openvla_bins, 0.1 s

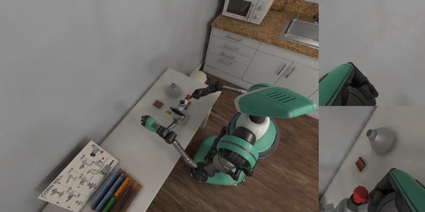R 255 -64 1258, -77 63 -8, -30 -24 92, 0, tips 21 44 80, 17 50 125, 6 43 74, -10 40 66, -22 38 60. L -95 74 1042, -56 -22 80, 59 57 57, 0, tips 21 -44 80, 17 -48 124, 6 -44 75, -10 -40 66, -22 -39 59. Base. Camera 1257, -9 -51 -86

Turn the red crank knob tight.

127 126 124 128 128 128 0 128 128 128 128 128 128 128 128 128 128 128 128 128 128 128 128 128 128 128 128 128 0 128 128 128 128 128 128 128 128 128 128 128 128 128 128 128 128 128 128
